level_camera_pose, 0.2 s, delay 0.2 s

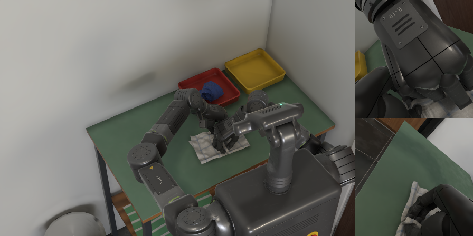R 157 1574 1204, -2 100 3, -95 -1 -32, 0, tips 16 40 122, 23 55 124, 6 55 124, -10 40 61, -21 40 55. L 131 1574 1280, 2 100 -2, -95 1 -32, 0, tips 16 -42 122, 23 -56 124, 6 -54 123, -9 -40 61, -20 -40 55. Base. Camera 1588, -1 76 65, 100 1 0
R539893551498600503405499468000t500500500i500500500m500500500r500500500l500500500 L533894570502600498405501468000t500500500i500500500m500500500r500500500l500500500 B500500500

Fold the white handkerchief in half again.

R539894551498600503405499468003t500497501i500500501m501500501r500501499 L533894570502600498405501468004t500505502i500500501m500499501r499499499l500499500
